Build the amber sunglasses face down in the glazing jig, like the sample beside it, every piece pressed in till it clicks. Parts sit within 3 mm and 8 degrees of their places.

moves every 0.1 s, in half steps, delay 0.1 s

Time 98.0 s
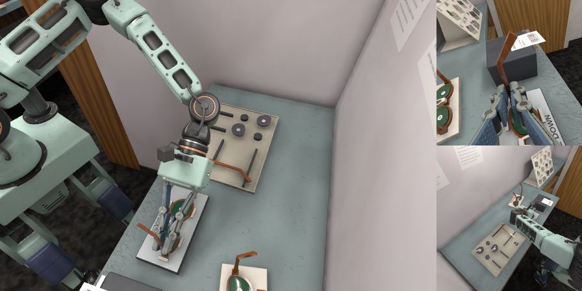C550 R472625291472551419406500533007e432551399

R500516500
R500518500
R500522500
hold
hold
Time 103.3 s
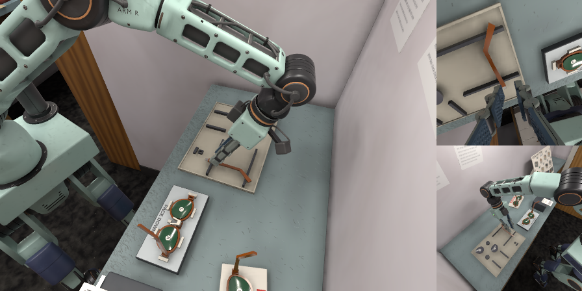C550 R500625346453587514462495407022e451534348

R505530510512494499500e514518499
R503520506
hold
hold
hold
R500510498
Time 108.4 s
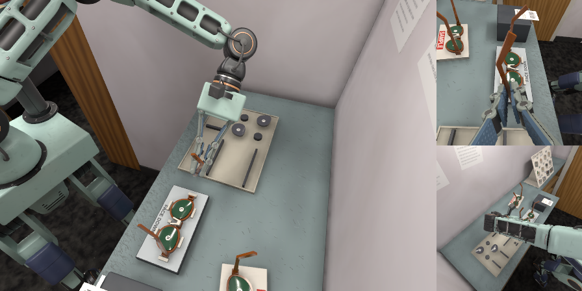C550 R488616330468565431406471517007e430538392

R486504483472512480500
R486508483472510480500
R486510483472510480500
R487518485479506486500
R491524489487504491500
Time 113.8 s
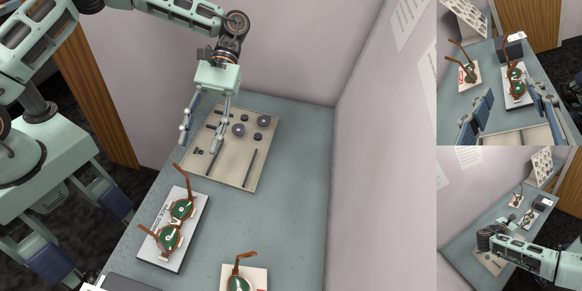C550 R488604339471549418406500533060e424547403

hold
hold
hold
hold
hold
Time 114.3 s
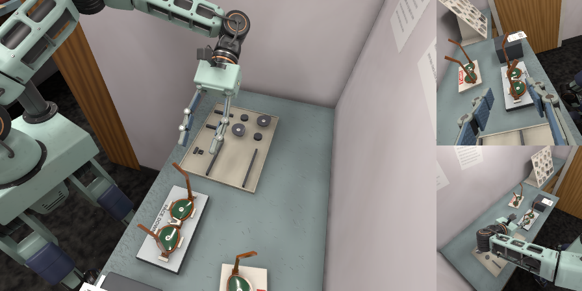C550 R488604339471549418406500533060e424547403

done
